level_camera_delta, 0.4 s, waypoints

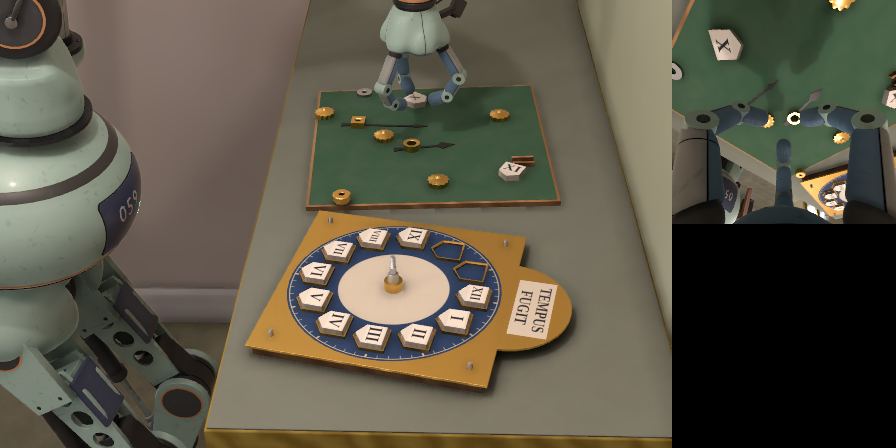R 73 714 1310, -1 100 -1, 25 0 -97, 38, tips 0 -27 133, 24 14 133, -24 13 133. Base. Camera 781, -3 57 82, 100 5 0

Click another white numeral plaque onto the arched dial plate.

R505511567502447500501t500500500i501500500m500501500 B500500500
